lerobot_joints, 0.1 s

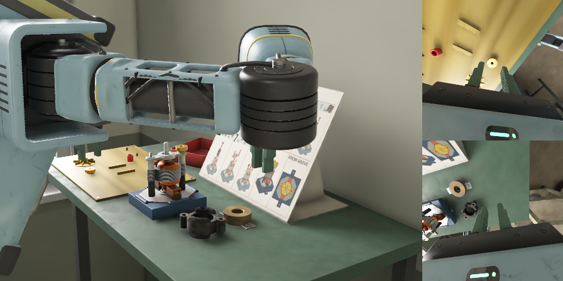R joints 117 69 -82 124 -87 95 -119, 414 -319 163, 0 0 -100, -11 -99 0, 22. L joints 119 62 -108 136 77 -78 -6, 353 249 54, 0 0 -100, -99 -15 0, 37. Torso joints 381. Base. Camera -297 -1055 500, 60 75 -28, 78 -63 0
{"right_j1.pos": 116.8, "right_j2.pos": 69.4, "right_j3.pos": -82.4, "right_j4.pos": 124.2, "right_j5.pos": -87.3, "right_j6.pos": 95.0, "right_j7.pos": -118.5, "right_grip.pos": 20, "left_j1.pos": 118.8, "left_j2.pos": 61.8, "left_j3.pos": -107.8, "left_j4.pos": 136.1, "left_j5.pos": 77.0, "left_j6.pos": -77.6, "left_j7.pos": -5.5, "left_grip.pos": 34, "t1.pos": 381.3, "forward.pos": 0.0, "left.pos": 0.0, "turn_left.pos": 0.0}

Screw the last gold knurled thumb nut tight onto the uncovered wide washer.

{"right_j1.pos": 116.8, "right_j2.pos": 69.3, "right_j3.pos": -82.5, "right_j4.pos": 124.2, "right_j5.pos": -87.4, "right_j6.pos": 95.0, "right_j7.pos": -118.5, "right_grip.pos": 20, "left_j1.pos": 119.2, "left_j2.pos": 62.0, "left_j3.pos": -109.6, "left_j4.pos": 135.9, "left_j5.pos": 76.1, "left_j6.pos": -76.3, "left_j7.pos": -4.8, "left_grip.pos": 34, "t1.pos": 381.7, "forward.pos": 0.0, "left.pos": -0.1, "turn_left.pos": 0.0}
